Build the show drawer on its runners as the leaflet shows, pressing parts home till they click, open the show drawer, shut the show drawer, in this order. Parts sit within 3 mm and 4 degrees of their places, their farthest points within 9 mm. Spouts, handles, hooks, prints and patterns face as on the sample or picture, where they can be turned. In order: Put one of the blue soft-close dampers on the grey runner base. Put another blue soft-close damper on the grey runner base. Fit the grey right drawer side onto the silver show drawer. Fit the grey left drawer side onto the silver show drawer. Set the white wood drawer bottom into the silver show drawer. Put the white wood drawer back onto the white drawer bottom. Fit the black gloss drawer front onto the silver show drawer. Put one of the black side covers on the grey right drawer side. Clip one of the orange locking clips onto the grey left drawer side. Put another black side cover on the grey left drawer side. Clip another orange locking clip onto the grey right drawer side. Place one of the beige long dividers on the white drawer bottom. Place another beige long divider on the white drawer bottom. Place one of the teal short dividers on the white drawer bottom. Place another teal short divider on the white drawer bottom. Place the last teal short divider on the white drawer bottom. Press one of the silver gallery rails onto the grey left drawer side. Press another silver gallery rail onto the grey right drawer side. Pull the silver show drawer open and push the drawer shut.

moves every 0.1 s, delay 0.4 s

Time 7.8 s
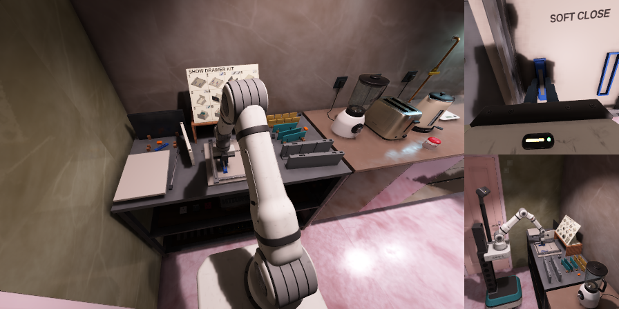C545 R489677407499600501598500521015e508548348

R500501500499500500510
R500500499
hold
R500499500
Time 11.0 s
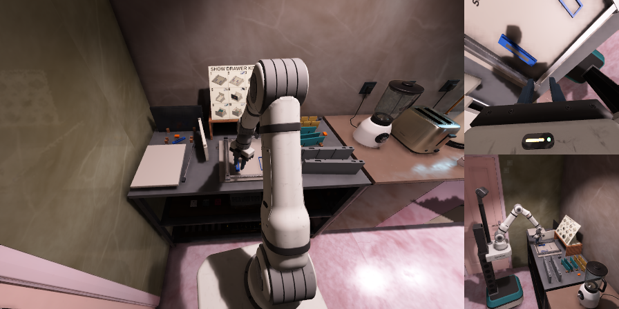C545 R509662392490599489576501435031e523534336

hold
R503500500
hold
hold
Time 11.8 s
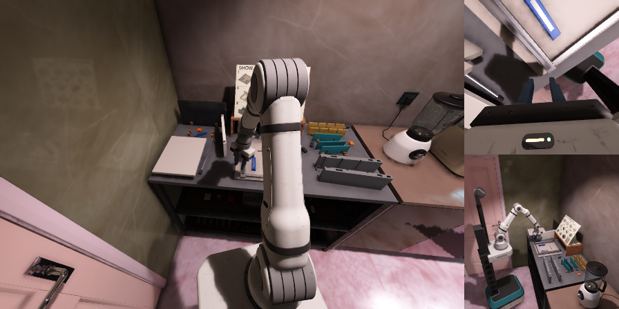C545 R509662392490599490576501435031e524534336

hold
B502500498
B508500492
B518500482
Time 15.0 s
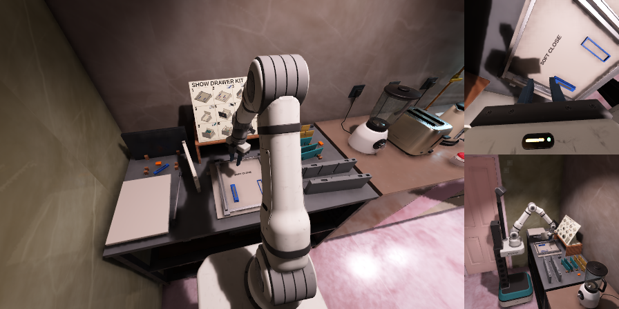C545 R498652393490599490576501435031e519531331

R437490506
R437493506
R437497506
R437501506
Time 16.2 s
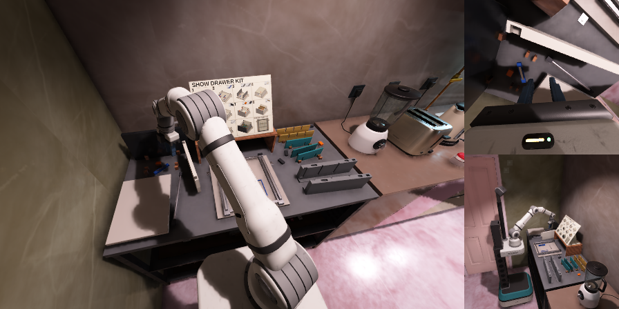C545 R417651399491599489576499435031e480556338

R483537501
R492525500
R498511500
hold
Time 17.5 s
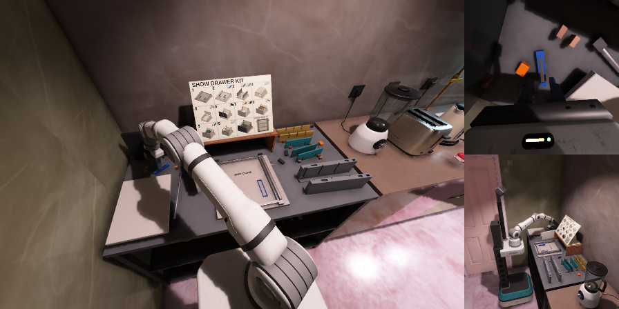C545 R400674400490599489576501435031e466582343

hold
hold
R500499500500500500468
hold
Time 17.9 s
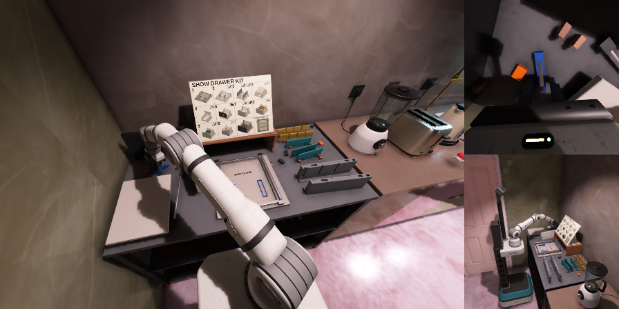C545 R399680399490599489576501435031e465585344

hold
R501500500
hold
hold
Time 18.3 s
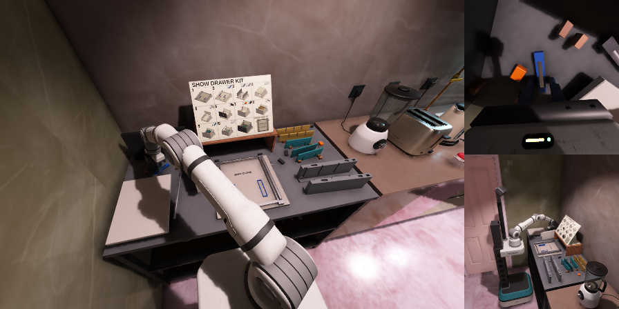C545 R399681399490599489576501435024e465585344

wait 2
R500489500
R501476499500499500500
R506459497500497500500
R514447494500495500500
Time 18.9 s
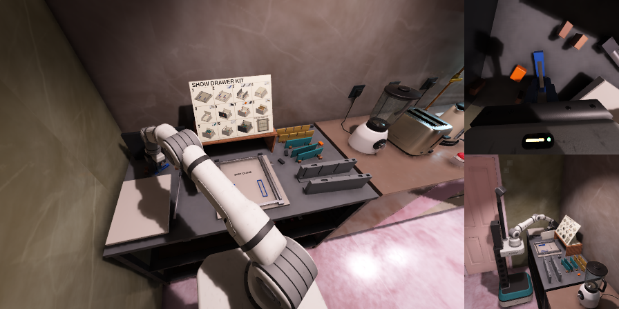C545 R400681399490599489576501435014e465585344

R525443490500491499500
R536448486500488499500
R545457484500487499500
R552465483500487499500
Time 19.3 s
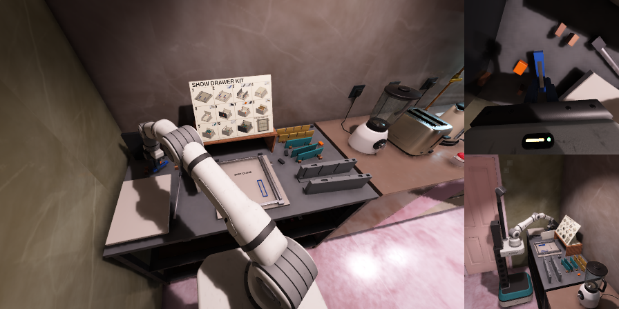C545 R401668398490599489578501438014e468573341

R557474483500487499500
R560482484500486499500
R563489484500487499500
R564494485500488499500
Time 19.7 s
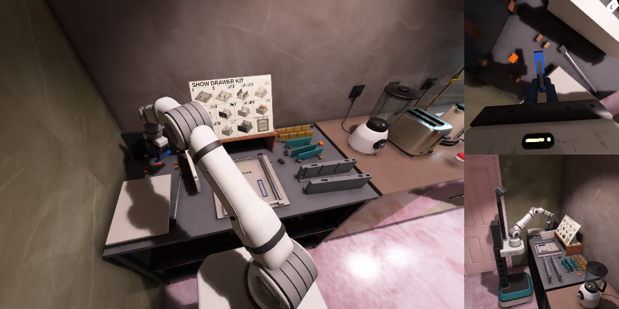C545 R417648393492599489587501452014e481551334

R565499485500488499500
R564503485499489499500
R564507486499490499500
R564510487499490499500
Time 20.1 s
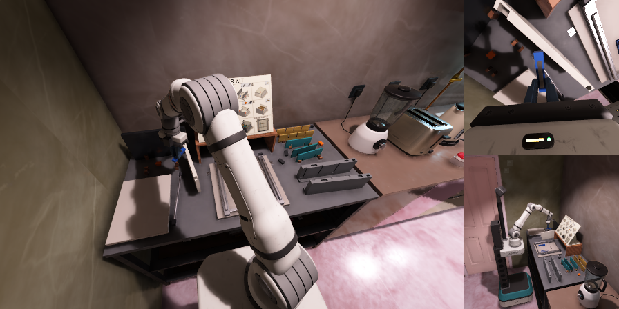C545 R443640387495599488595501469014e496535326

R564512487500490499500
R563514488500490499500
R562517488500491499500
R562519488499491500500
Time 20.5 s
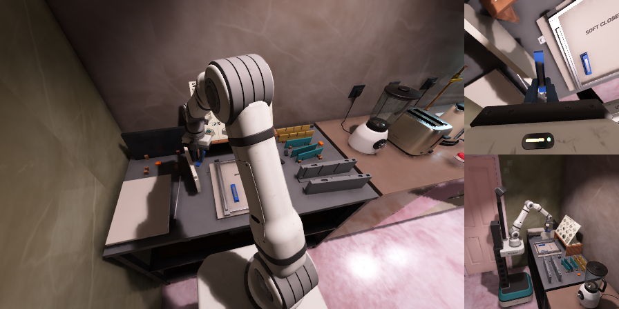C545 R470642381498599487599500485014e508528321

R561520488499491500500
R560522488500491499500
R559526489500490499500
R557529489500490500500
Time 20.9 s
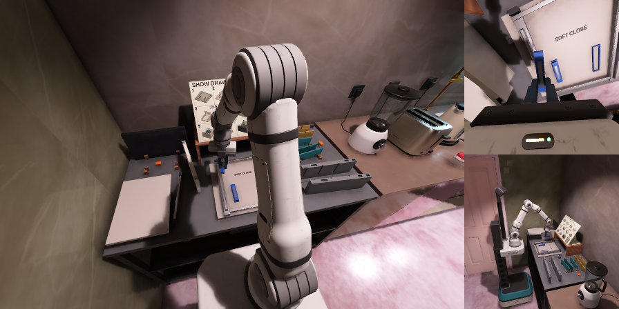C545 R497648376500599486600500499014e519525320

R552532490500491500500
R544534490500492499500
R529529494500494499500
R514522498
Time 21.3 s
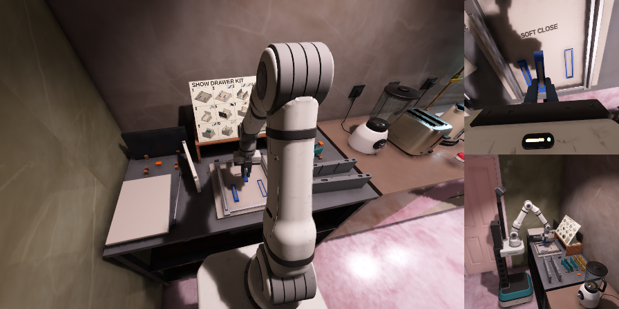C545 R523658371501599486599501513014e529526324

R505512499500499500500
hold
hold
hold
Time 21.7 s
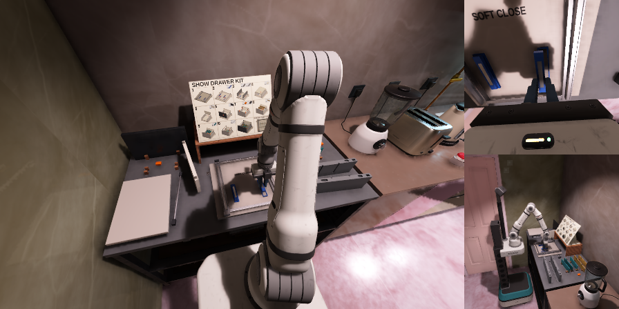C545 R538671368503599486597501523014e535531332

R499502500
R500504500
R500507500
R500508500
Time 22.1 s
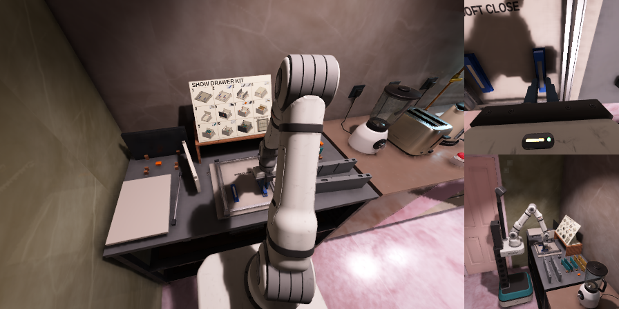C545 R539673368503599486597501523014e535532333

hold
hold
hold
hold
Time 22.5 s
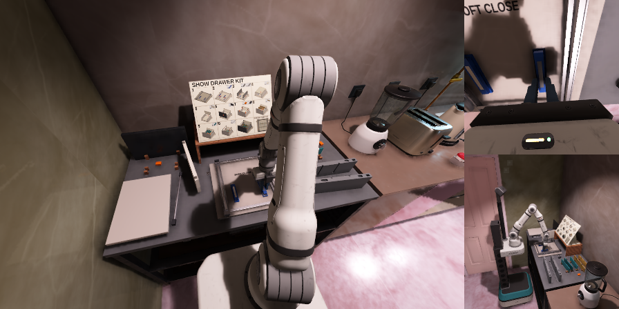C545 R539675368503599486597501523015e535533335

R500501500
R501501499
R501501501
R501501502
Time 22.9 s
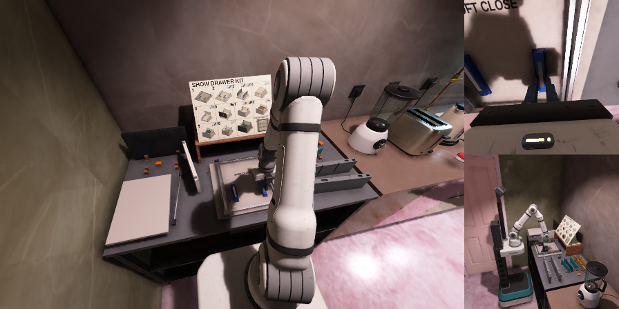C545 R539676367503599485597501523014e535533335

R499501503
R498501503
R497501501
R497501500
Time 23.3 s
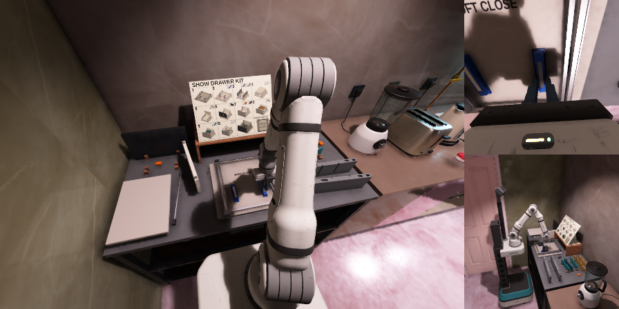C545 R539676368502599485597501523014e535534335

R499501500
R500501501
hold
hold
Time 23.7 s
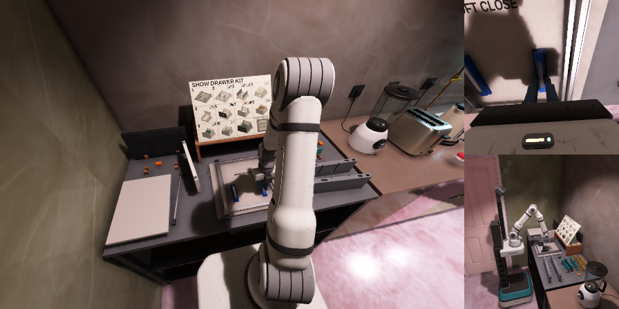C545 R539676367503599485597500523014e534533335

R500504501
R500506501
R500508500
R500510500
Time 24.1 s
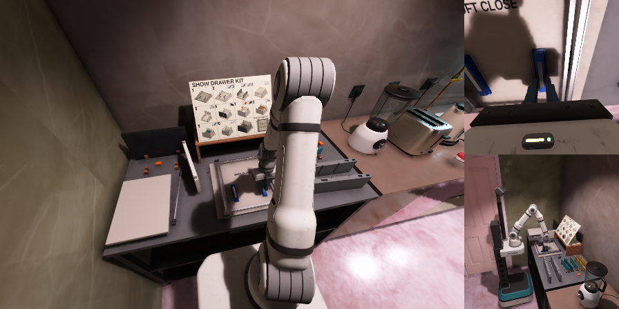C545 R539676367503599485597501523014e535533335

R500512500
R500514500
hold
hold
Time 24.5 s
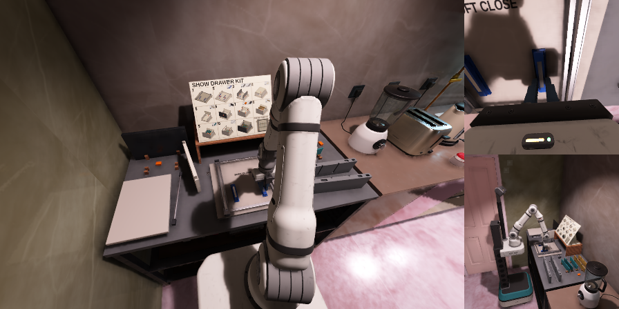C545 R539676368503599485597501523015e535534336

hold
R499506501
R499501501500500500510
R499500501
hold
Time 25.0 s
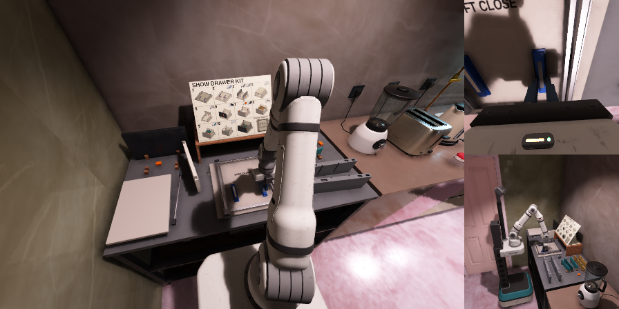C545 R539677368503599486597501523014e535534337

hold
R501498500
R501489500
R503479501500498500513
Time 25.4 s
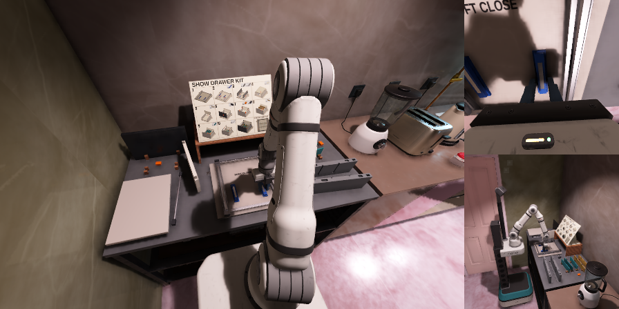C545 R539676368503599486597500523024e535534336

R515470505501491501500
R530466510501482503500
R545469515501475504500
R554475519502471504500
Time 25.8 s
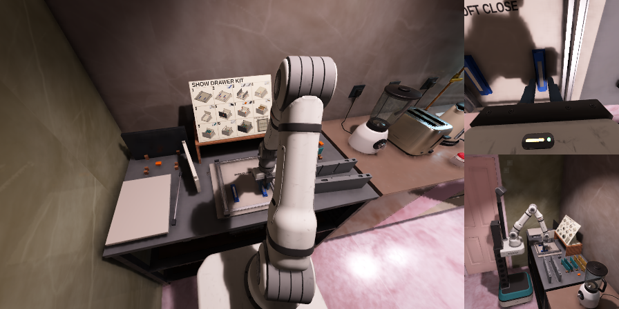C545 R540670368503599486597501526026e535531332

R559480521502470503500
R560483520502470503500
R560486520502470502500
R561487520502471502500
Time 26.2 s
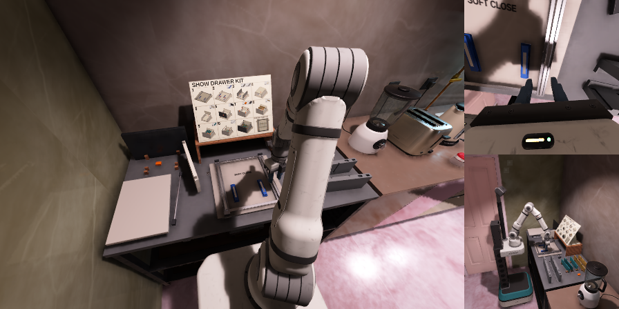C545 R557659374502599489583505555037e543527325

R561488521502471502500
R561489521502470502500
R561491520503469502500
R561493520503469502500
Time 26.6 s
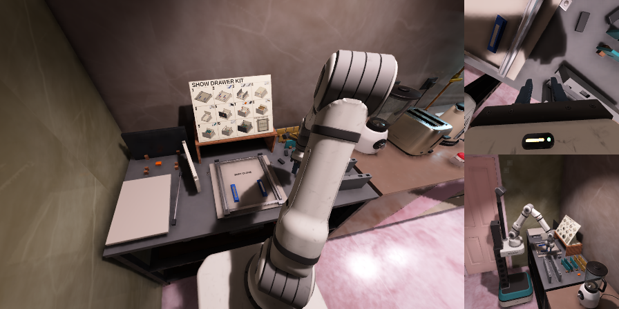C545 R582652383502600492552506585037e554530325

R557500518503470501500
R549507516503473501500
R532512511502481500500
R516514506502490500500
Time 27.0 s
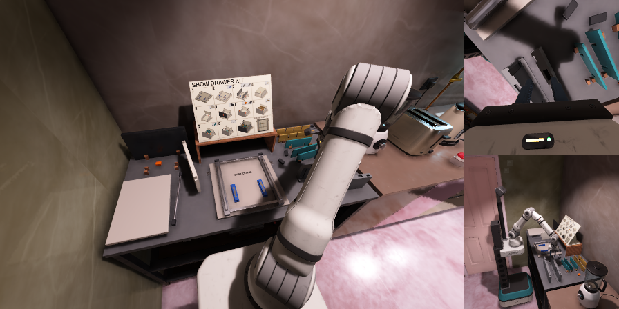C545 R609648392500600496510504599037e567537329

R504510502501496500500
hold
hold
hold
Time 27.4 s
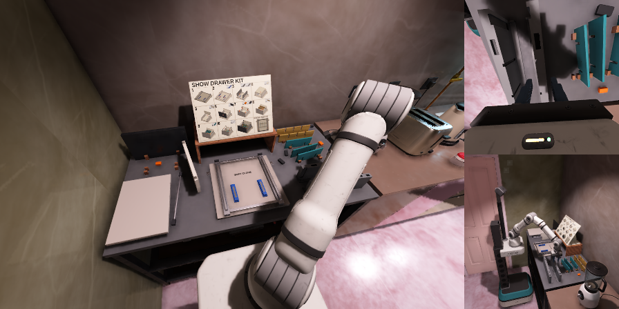C545 R623653397499600499481501598037e576545333

R500500500
R500501500
R501506500
R501513499
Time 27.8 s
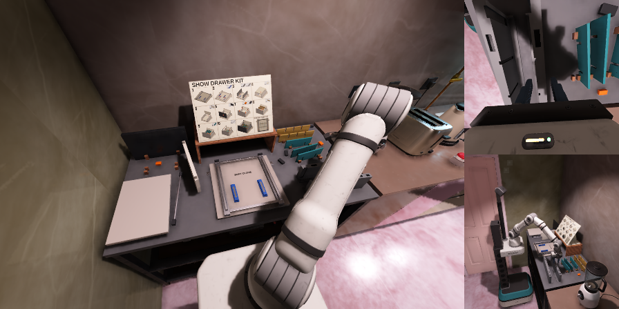C545 R623654397499600499480501598037e576546334

R501520499501500499500
R500523500
R500520500
R500514500
R500506500
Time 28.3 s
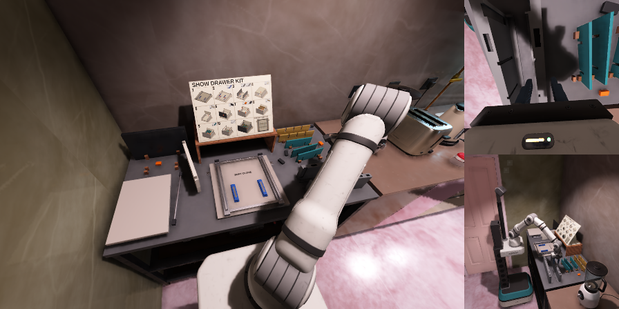C545 R624658397500600499481500598037e577548335

hold
R500500500
R501500500500500500462
hold
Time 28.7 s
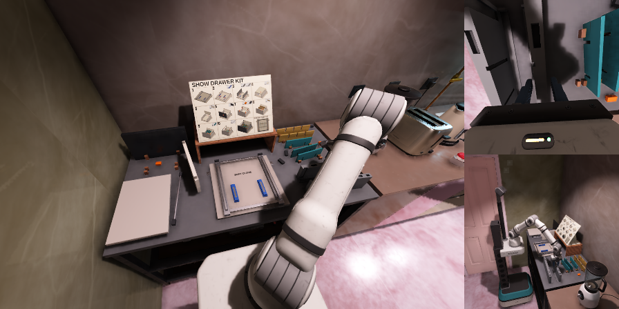C545 R624665397500600500480500598037e579550337

R500500500
hold
hold
hold
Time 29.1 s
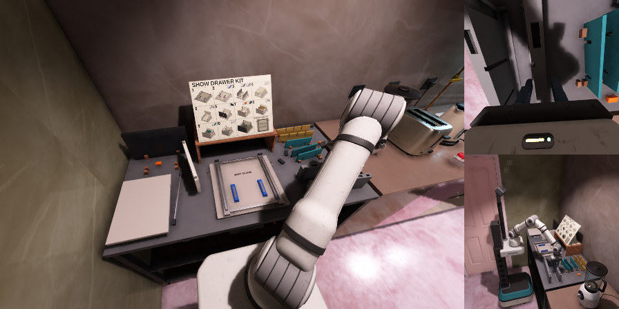C545 R624665397500600500480500598027e579550337

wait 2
R499490500
R497478500500501500500
R489461500500506498500
R477449500499512497500
R463450499499519496500
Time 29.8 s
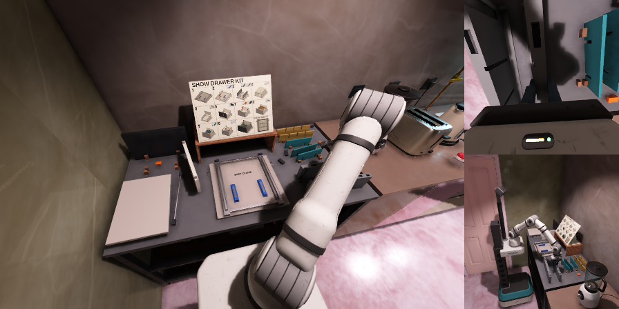C545 R624665397500600500481500598021e578550337

R454458498500524495500
R447468496500528496500
R443476494501530497500
R441485491502532499500
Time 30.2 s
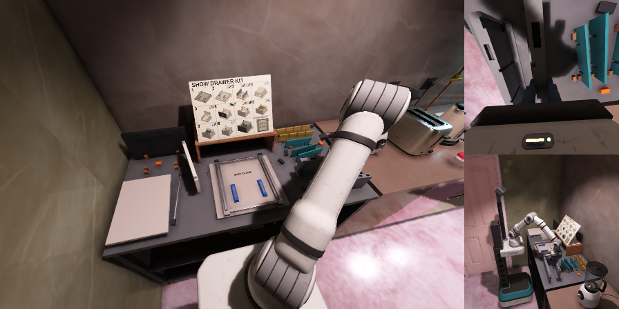C545 R617649397503600499493501600021e568539331

R441491489502532500500
R442497488502533501500
R444503488502533502500
R446510488503533503500
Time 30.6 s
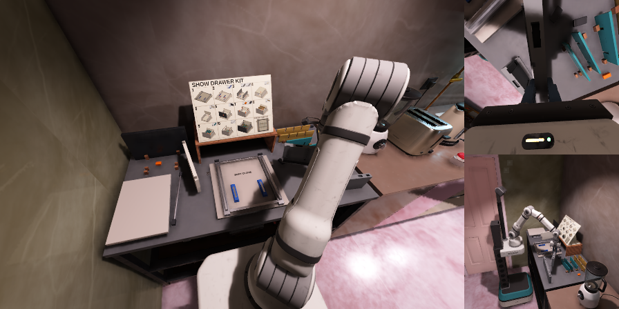C545 R594637395509600498536499593021e554528323

R448515487503532503500
R453521489502530503500
R460525491502527504500
R475524494501518503500
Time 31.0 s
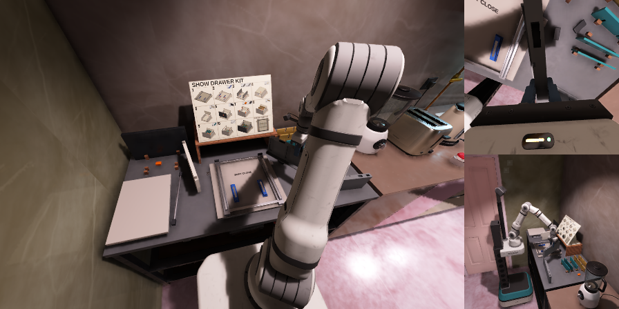C545 R570637389506600498576497565021e544523317

R489518497500509502500
R497510499500503501500
hold
hold
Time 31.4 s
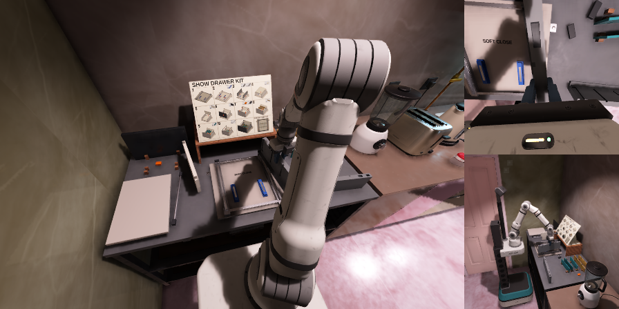C545 R551648385501600501596499526021e539523318

hold
R500501500
R500505500500501499500
R500508499
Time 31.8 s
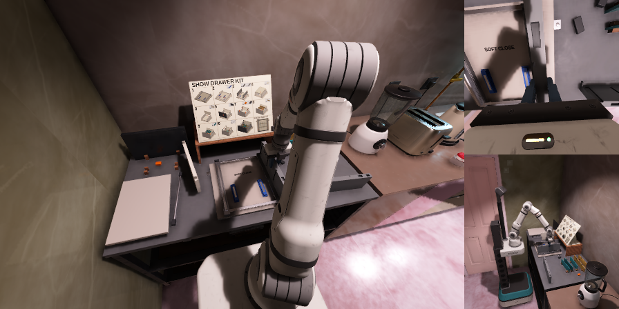C545 R550651384500600501597500524021e539524320

R500509500
R500505500
hold
hold
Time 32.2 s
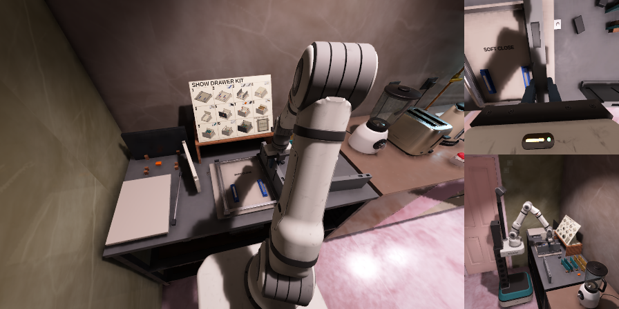C545 R550653384501600500597499523021e539525322

R500502500
R500507500
R500508500
R500508500
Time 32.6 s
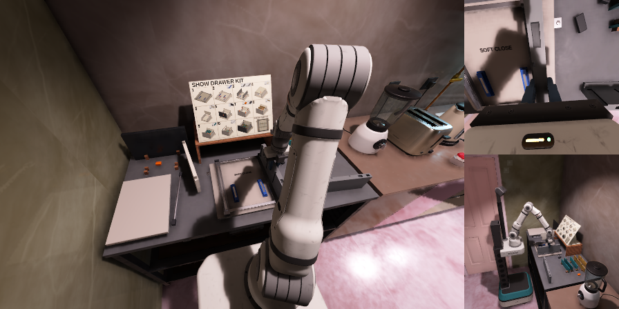C545 R550655384501600500597499523021e540526323

R500511500
R500512500
R500513500
hold
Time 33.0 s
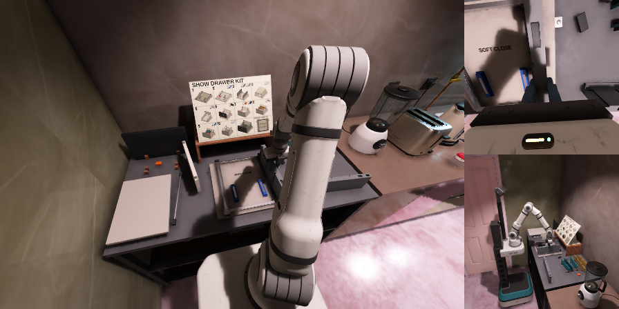C545 R550657385500600500597500523021e540527325

hold
R500506500
R500501500500500500510
R500500500
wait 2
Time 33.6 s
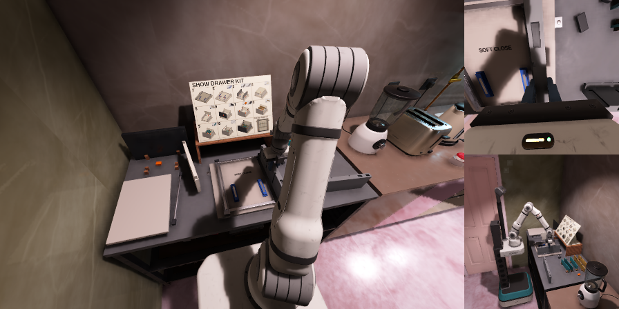C545 R550656385500600500597500523021e540527325

R500498500
R500489500
R501479500
R504474499500497500500
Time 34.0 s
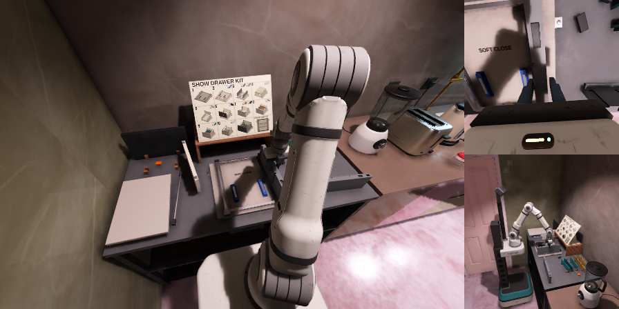C545 R550656385500600500597500523031e540526324

R510474498500493500500
R526482496500485500500
R542492494500476500506
R553499493499471500500
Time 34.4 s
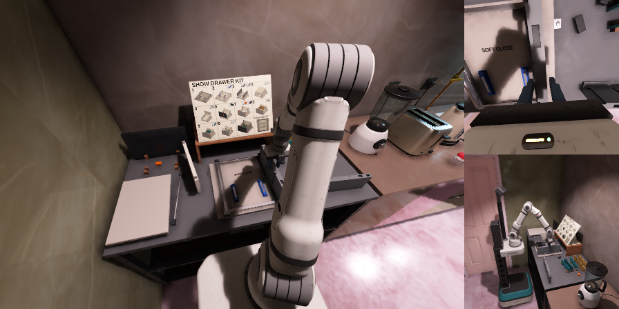C545 R550651385500600501597499523031e539524319

R558503492499469500500
R561505491500468500500
R563505490500467500500
R563505490500467499500
